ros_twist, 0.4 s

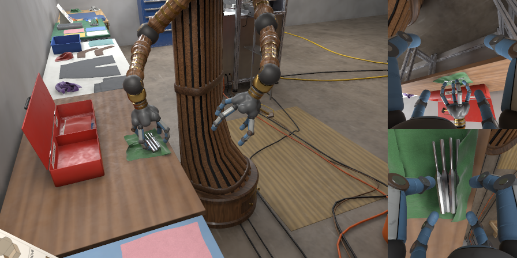R -52 -612 893, 12 16 -98, 98 13 14, 95, tips 0 -57 179, 57 0 179, 0 58 179, -58 0 179. L 272 -496 972, -49 -15 -86, 79 -50 -36, 160, tips 0 89 179, 90 0 179, 0 -90 179, -90 0 179. Base. Camera 654 -1505 1599, -42 75 -51, 88 47 -3

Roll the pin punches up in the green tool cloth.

right_twist: {linear: {x: 0.004, y: 0.004, z: -0.022}, angular: {x: 0.14, y: -0.12, z: 0.00}}
right_gripper: {position: 0.097}
right_thumb: {thumb_x: 0.000, thumb_y: -0.005, thumb_z: 0.000}
right_index: {index_x: 0.005, index_y: 0.000, index_z: 0.000}
right_middle: {middle_x: 0.000, middle_y: 0.000, middle_z: 0.000}
right_ring: {ring_x: 0.000, ring_y: 0.000, ring_z: 0.000}
left_twist: {linear: {x: 0.000, y: 0.000, z: 0.000}, angular: {x: 0.00, y: 0.00, z: 0.00}}
left_gripper: {position: 0.159}
left_thumb: {thumb_x: 0.000, thumb_y: 0.000, thumb_z: 0.000}
left_index: {index_x: 0.000, index_y: 0.000, index_z: 0.000}
left_middle: {middle_x: 0.000, middle_y: 0.000, middle_z: 0.000}
left_ring: {ring_x: 0.000, ring_y: 0.000, ring_z: 0.000}
cmd_vel: {linear: {x: 0.000, y: 0.000}, angular: {z: 0.000}}
